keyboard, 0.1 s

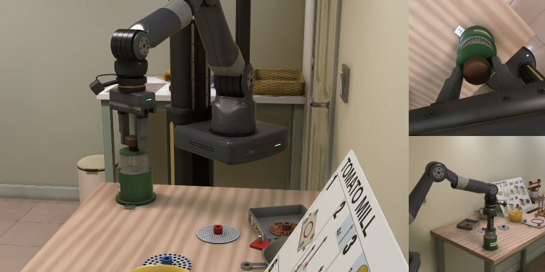R -166 332 1179, 0 100 0, -75 0 66, 50. Camera 477, 0 26 97, 100 0 0

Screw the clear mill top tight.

> f1 x40
